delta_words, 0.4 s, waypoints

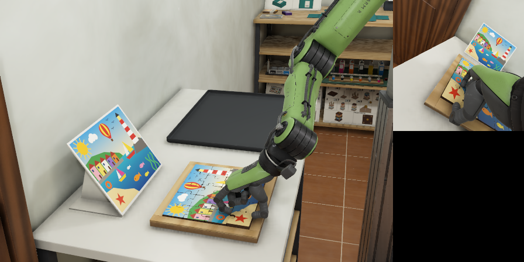R 83 602 881, -2 100 -4, -96 -1 29, 28, tips 17 18 107, 16 76 108, 7 45 63, -10 43 56. Base. Camera 623, -1 40 91, 100 3 0

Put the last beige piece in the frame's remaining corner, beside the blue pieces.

R right 0 tipaway 0 open 2t500498500i500502500m500500500 B500500500
